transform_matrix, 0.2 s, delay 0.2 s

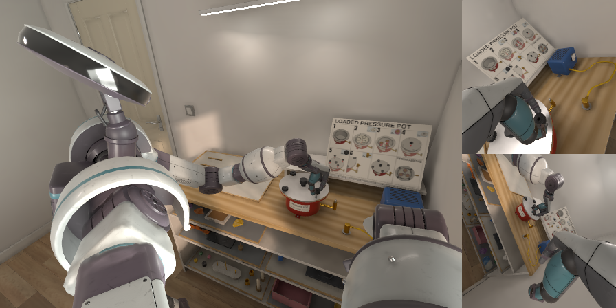R 545 -452 1138, 37 -27 -89, 58 81 -1, 34, tips 21 21 153, 21 96 155, 9 54 93. L 764 -34 990, 0 0 -100, -100 -4 0, 14, tips 21 -34 153, 23 -81 155, 9 -55 79. Base. Camera 76 -598 1640, 39 79 -46, 87 -49 -10
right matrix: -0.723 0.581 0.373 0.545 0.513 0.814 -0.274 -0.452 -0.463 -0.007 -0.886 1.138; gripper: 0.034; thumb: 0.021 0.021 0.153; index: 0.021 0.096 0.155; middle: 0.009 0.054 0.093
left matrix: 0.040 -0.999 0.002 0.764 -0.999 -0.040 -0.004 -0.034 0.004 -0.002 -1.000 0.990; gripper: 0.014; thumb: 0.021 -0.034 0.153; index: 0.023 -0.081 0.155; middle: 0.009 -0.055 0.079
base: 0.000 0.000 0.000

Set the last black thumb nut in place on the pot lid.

right middle: 0.009 0.055 0.092
left matrix: 0.040 -0.999 0.002 0.764 -0.999 -0.040 -0.004 -0.035 0.004 -0.002 -1.000 0.980; gripper: 0.000; thumb: 0.022 -0.043 0.151; index: 0.024 -0.072 0.153
